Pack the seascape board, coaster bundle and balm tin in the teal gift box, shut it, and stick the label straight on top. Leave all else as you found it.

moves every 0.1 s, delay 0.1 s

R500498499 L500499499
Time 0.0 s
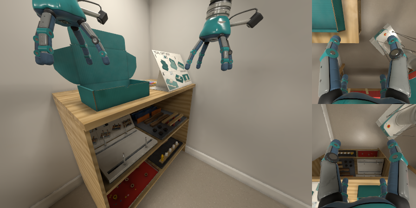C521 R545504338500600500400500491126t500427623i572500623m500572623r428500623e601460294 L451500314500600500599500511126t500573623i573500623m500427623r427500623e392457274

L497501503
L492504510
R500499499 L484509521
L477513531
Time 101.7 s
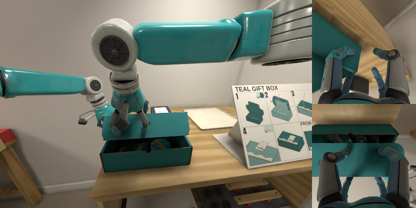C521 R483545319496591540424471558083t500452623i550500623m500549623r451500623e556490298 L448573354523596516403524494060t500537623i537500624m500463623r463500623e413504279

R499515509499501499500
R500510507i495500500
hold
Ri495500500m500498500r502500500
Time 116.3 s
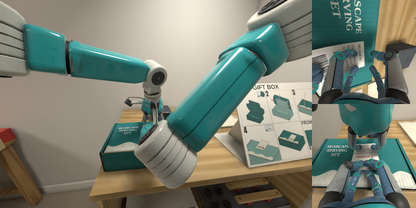C521 R498559323488550586573563473000t500493622i509500621m500507622r493500622e556487298 L495559346496595532422477559044t500529623i529500623m500471623r471500623e443494283

R500498499500501499500
R500498499500502499500
R499498499500503500500
hold
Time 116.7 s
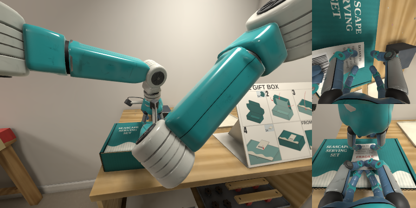C521 R498559323490550586573562472000t500493622i509500621m500507622r493500622e555487298 L495559346496595532422477559044t500529623i529500623m500471623r471500623e443494283

R500499499500501500500t500503498r508500495
hold
Rt500504498i497500499r505500497
hold
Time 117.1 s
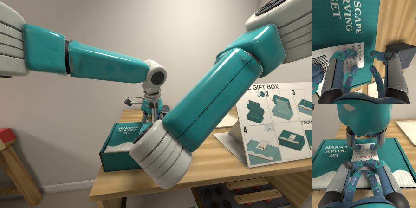C521 R498559323492550586572562470001t500493622i509500621m500507622r493500621e555487298 L495559346496595532422477559044t500529623i529500623m500471623r471500623e443494283

hold
L500501499
Rt500503498i498500499m500492495r507500496 L500503499
L501504499
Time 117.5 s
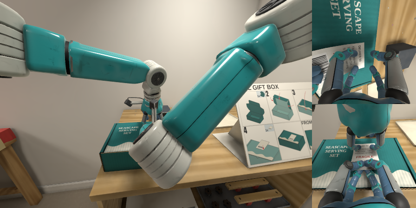C521 R498559323492550586572562470000t500493622i508500622m500507622r492500622e555487298 L495560346496595532422477559044t500529623i529500623m500471623r471500623e443494283

L501503499
Rt500504498i497500498m500493496r505500497 L500503499
Ri498500499m500492496 L500503499
hold
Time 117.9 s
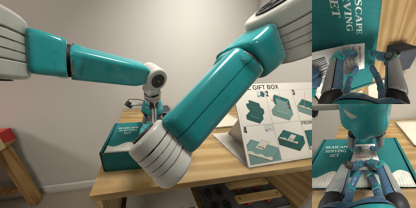C521 R498559323492550586572562471001t500493622i508500621m500507622r493500621e555487298 L495561347496595533422477559044t500529623i528500623m500472623r471500623e443495283

Lm500499501
L500503500
Rt500503499m500491495 Lm500498501
Li502500501
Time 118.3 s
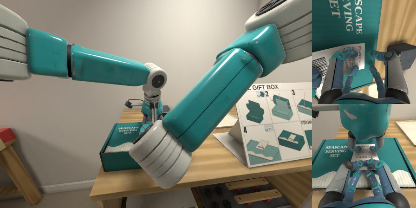C521 R498559323492550586572562471001t500493622i509500621m500507622r492500621e555487298 L495561347496595532422477559043t500529623i528500622m500472623r471500623e444495283

Rt500503498r506500497
Li502500502
hold
Rt500497500i502500500m500500501r500500499 Lm500497501
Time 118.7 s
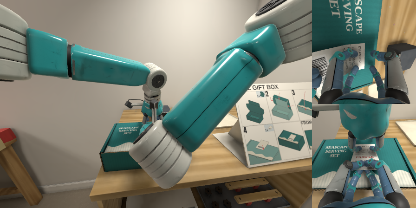C521 R498559323492550586572562471001t500492622i509500621m500507622r492500622e555487298 L495561347497595532422477559043t500529623i528500623m500472623r471500623e444495283

Rm500500501r500500499 Li503500502
Rt500496500i502500500m500500499r501500500
Rt500496500i502500500m500500499r501500500
Ri502500500
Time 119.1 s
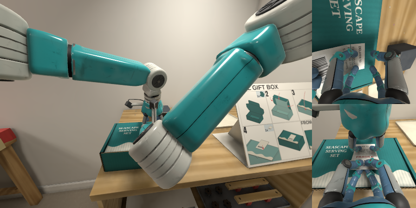C521 R498559323492550586572562471005t500489622i511500621m500507623r491500622e555487298 L495561347496595532422477559043t500529623i528500623m500472623r471500623e444495283

Rt500496500i502500500 Li504500502m500496501
Rt500496500i502500500m500499500
Rt500496500i502500500 Lm500496502
Rt500495501i502500500
Rt500495501i502500500 Li505500502
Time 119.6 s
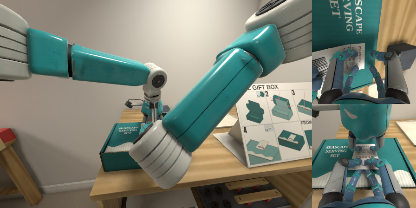C521 R498559323492550586572562471011t500483622i513500621m500508623r491500622e555487298 L495561347496595532422477559043t500529623i528500623m500472623r471500623e444495283

Rt500495501i502500500
Ri503500500 Lm500495501
Ri503500500
Ri504500501
R500499499i504500501 Li506500502
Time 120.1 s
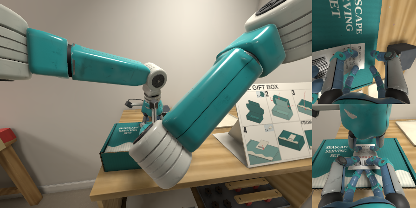C521 R498559323492550586572562471017t500477623i517500621m500507623r491500622e555487298 L495561347496595532422477559044t500529623i528500623m500472623r471500623e444495283

R500499498i504500502
R500499497i504500501
R501498496i504500501 Lm500495501
R501498496 Li506500502
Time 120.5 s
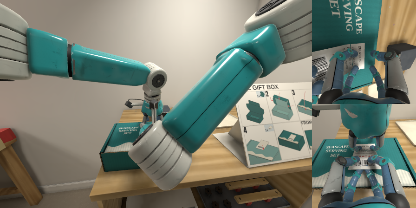C521 R498559323492550586572562471017t500477623i521500623m500508624r491500622e555487298 L495561347496595532422477559044t500529623i528500623m500472623r471500623e444495283

R501498496
R501498495
R501498495 Li506500502
R500498495 L499503499
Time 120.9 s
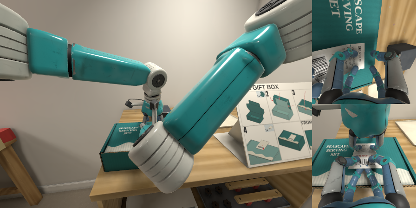C521 R498559322492550586572562471018t500477623i523500623m500508624r491500622e555487298 L495561346496595532422477559044t500529623i528500623m500471623r471500623e444495283

R500498494 Lm500495502
R500498494
R500498494 Li507500502
R500498494
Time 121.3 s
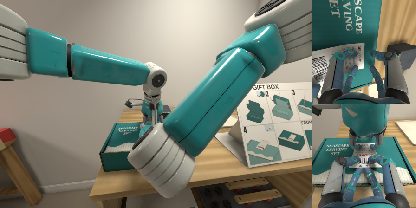C521 R498559321492550586572562471018t500477623i523500623m500509624r491500623e554487298 L495561346497595532422477559045t500529623i528500623m500471623r471500623e444495283

R500498495
R500498495
R500498494e498498500 L499503500m500496501
R500498494e498498500
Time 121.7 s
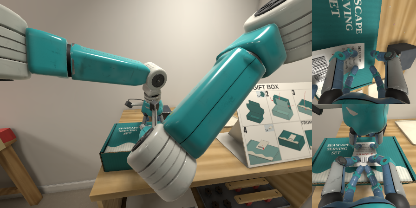C521 R498559320492550586572562471018t500477623i523500623m500509624r491500622e554488298 L495561346497595532422477559044t500529623i529500623m500471623r471500623e443495283

R500498495e499499500
Re499499500
hold
hold
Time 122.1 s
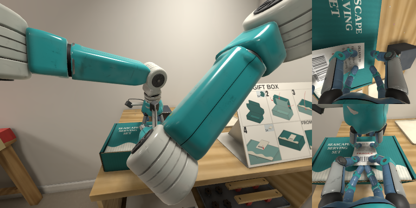C521 R498559319492550586572562471018t500477623i523500623m500509624r491500622e554487298 L495561346497595532422477559045t500529623i529500623m500471623r471500623e444495283

hold
R501498499t500501500i499500500m500501500r498500501
R501497493t500506500i495500500m500506500r495500501 L499504500
R502496487 Li506500502
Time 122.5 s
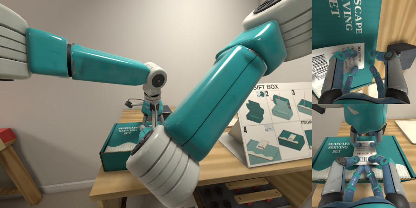C521 R499558318492550586572562471017t500478623i523500623m500509624r491500622e553487298 L495561346497595532422477559045t500529623i529500623m500471623r471500623e444495283

R507494483t500506500i494500500
R516490483t500505500i494500500 L499503500
R533486491t500502499i497500499m500498499r502500499
R549483499t500505497i493500496m500493496r507500497 L499504500m500497501
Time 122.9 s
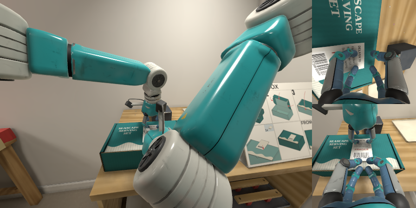C521 R504555311491550586572562471015t500485623i516500624m500514623r487500623e555486298 L495561347497595532422477559045t500529623i529500623m500471623r471500623e444495283

R558481505t500501500i498500500m500501500r499500501
R558482508m500502501r497500501
R549485509m500504502
R536490507
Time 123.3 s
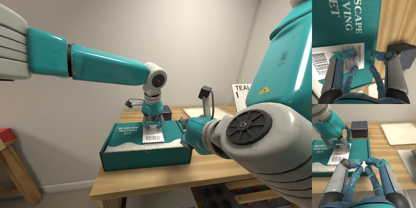C521 R528548313491550586572563471012t500487623i514500623m500512623r488500623e574475300 L495561347497595532422477559045t500529623i529500623m500471623r471500623e444495283

R520494504
hold
hold
hold
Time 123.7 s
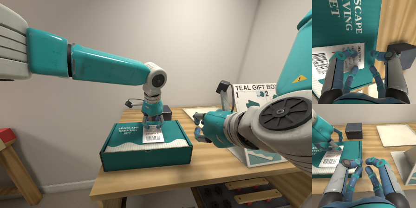C521 R535546315491550586572563470014t500486623i514500623m500513623r486500623e584470299 L495561347497595532422477559045t500529623i529500623m500471623r471500623e444495283

hold
hold
R500500501
hold
Lm500498500
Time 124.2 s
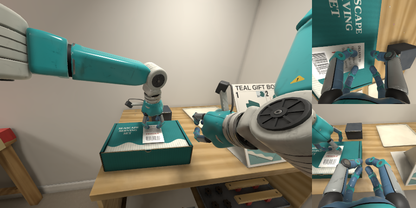C521 R535546315492550586572562470014t500486623i514500623m500513623r486500623e584470299 L495561347497595532422477559045t500529623i529500623m500471623r471500623e444495283

hold
hold
L499503497
L500503492
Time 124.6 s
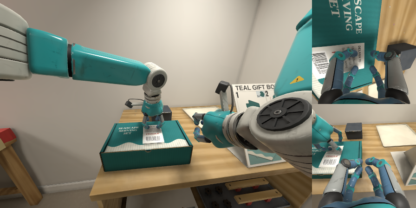C521 R535546315492550586572562470014t500486623i514500623m500513623r486500623e584470299 L495561346496595532422477559045t500529623i529500623m500471623r471500623e444495283

L501502488
L501502485m500498501
L501502485
L501502486
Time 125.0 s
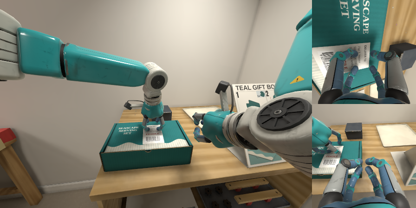C521 R535546315492550586572562470014t500486623i514500623m500513623r486500623e584470299 L495561342496594533422477559045t500529623i528500623m500471623r471500623e440495284

L501502486m500499501
L501502485i508500502
L501502485
L501502485
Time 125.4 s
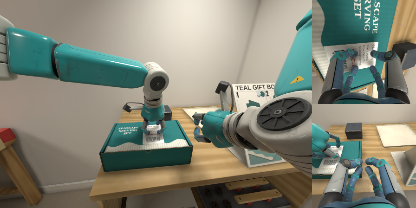C521 R535546315492550586572562470014t500486623i514500623m500513623r486500623e584470299 L496561337497594533422477559045t500529623i528500623m500471623r471500623e437495284

L501502486
L501502486
L501502486
L501502485i507500501
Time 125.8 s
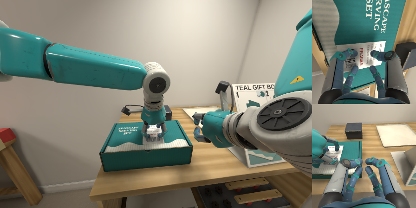C521 R535546315492550586572562470014t500486623i514500623m500513623r486500623e584470299 L497562332496594533422477559044t500529623i529500623m500471623r471500623e435496284

L501502485
L501502486m500499500
L501502489i507500501
L500501493
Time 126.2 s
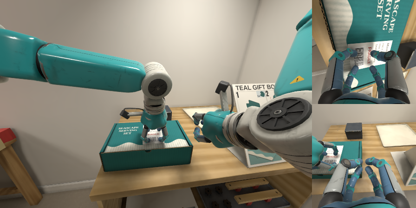C521 R535546315492550586572562470014t500486623i514500623m500513623r486500623e584470299 L497562326496594533422477559044t500529623i529500623m500471623r471500623e433496284

hold
hold
Rt500496500i504500500m500504500r496500500 L498489498t500505500i511500501m500494500r495500500
Rt500487500i512500500m500513500r488500500 L495475498t500506500i513500501m500491500r494500500
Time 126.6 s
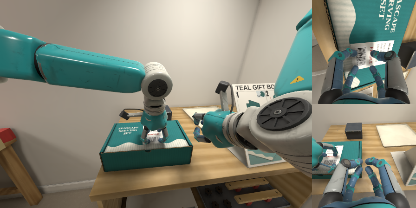C521 R535546315492550586572562470014t500486623i514500623m500514623r486500623e584470299 L497562325496595532422477559045t500529623i531500623m500471623r471500623e433496284

Rt500480500i520500500m500520500r480500500 L486459498i505500500m500495500
Rm500518500 L475452497i498500499
L465452496i495500499
L460459495
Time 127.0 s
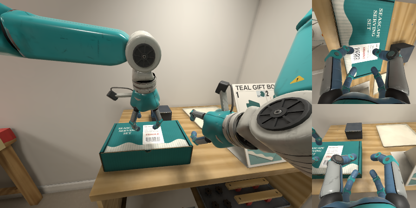C521 R535546315492550586572562470050t500468623i531500623m500531623r469500623e584470298 L489544324497594533422477559057t500535623i538500623m500465623r465500623e425488285

L464469496
Rt500499500 L472479497
R500499500 L485489498i499500500
L495496498
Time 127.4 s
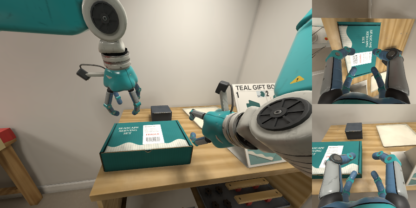C521 R535546315492550586572562470056t500466623i534500623m500535623r466500623e584470299 L475532323497595533422477559057t500535623i536500623m500465623r465500623e410480282

L500499499
hold
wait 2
R500498498 L500498498
R500498497
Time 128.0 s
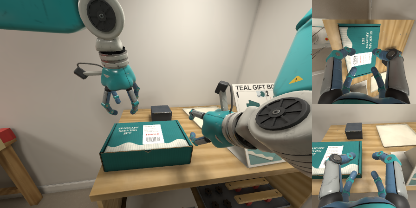C521 R535546315492550586572562470056t500465623i534500623m500535623r466500623e584470299 L475532323497595532422477559057t500535623i535500623m500465623r465500623e409480282

R500498498
hold
hold
L507503509t500496500i495500500m500505500r505500500
L516508521
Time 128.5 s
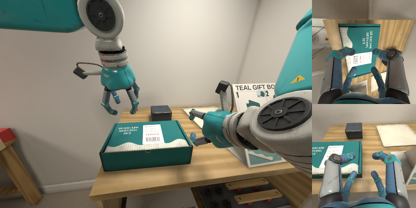C521 R535546315492550586572562470056t500465623i534500623m500535623r466500623e584470299 L475532323497595532422477559057t500535623i535500623m500465623r465500623e408480282

L525514532500501500500t500496500i495500500m500506500r505500500
L530520539m500504499r503500499
L531526540t500492498i489500497m500512496r512500496
L529531538t500498500i496500499m500504499r504500499
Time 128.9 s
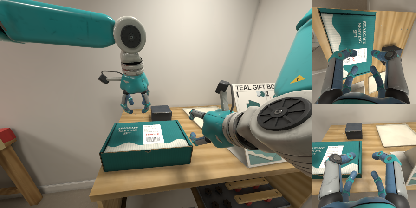C521 R535546315492550586572562470056t500465623i534500623m500535623r466500623e584470298 L484539336497595532423478559047t500531623i530500623m500470623r470500623e422483285

L522535529i501500501m500499501r499500501
L515538520m500495502
L508531510
L503520502
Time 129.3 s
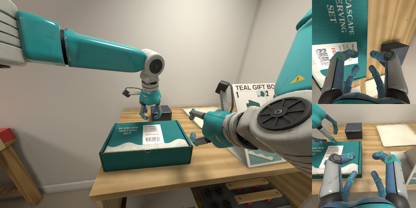C521 R535546315492550586572562470056t500465623i534500623m500535623r466500623e584470298 L494554350497595532423477559041t500528623i527500623m500473623r473500623e443492284

L500510499
L500503499
L500499500500500500500
hold
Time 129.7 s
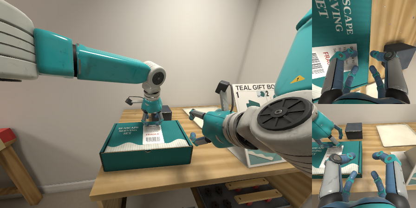C521 R535546315492550586572562470056t500465623i534500623m500535623r466500623e584470299 L494560350497595532423477559043t500528623i529500623m500472623r472500623e447495282

hold
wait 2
L500499499
L500501499
L500503499
